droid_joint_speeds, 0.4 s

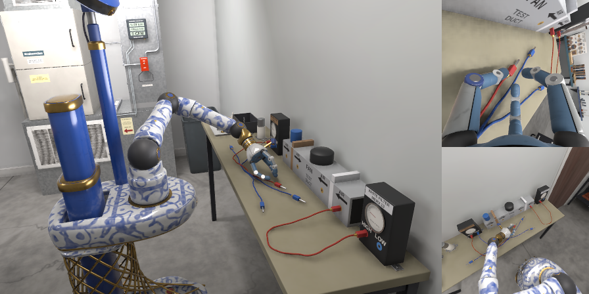R joints -78 70 -69 107 7 37 149, 542 33 43, 36 -76 -54, -67 -61 42, 27, tips 0 -22 147, 19 11 146, -19 11 146. Torso joints 461. Base. Camera 165 -1058 610, 15 92 -36, 98 -18 -5

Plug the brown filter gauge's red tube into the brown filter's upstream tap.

[0.10, 0.04, 0.05, 0.07, 0.01, -0.23, -0.05, 0.81, 0.000, 0.000, 0.000, 0.000, 0.000, 0.000, 0.000, 0.000, 0.000, 0.000, 0.000, 0.000, 0.000]
